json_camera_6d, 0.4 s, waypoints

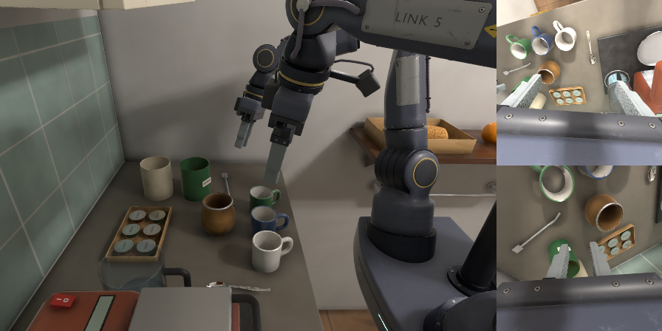R -18 -62 835, -31 91 26, -26 18 -95, 31. L 52 -19 498, -16 77 61, -29 56 -78, 110. Camera 563, 3 -88 -48
{"right": {"position": [-0.018, -0.062, 0.835], "rotation": [0.913, 0.363, -0.183, -0.263, 0.183, -0.947], "gripper": 0.031}, "left": {"position": [0.052, -0.019, 0.498], "rotation": [0.944, 0.302, -0.136, -0.290, 0.556, -0.779], "gripper": 0.110}}

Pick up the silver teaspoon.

{"right": {"position": [-0.064, 0.020, 0.768], "rotation": [0.697, 0.488, -0.525, -0.507, -0.182, -0.842], "gripper": 0.018}, "left": {"position": [0.026, -0.017, 0.506], "rotation": [0.773, 0.578, -0.262, -0.594, 0.515, -0.618], "gripper": 0.110}}
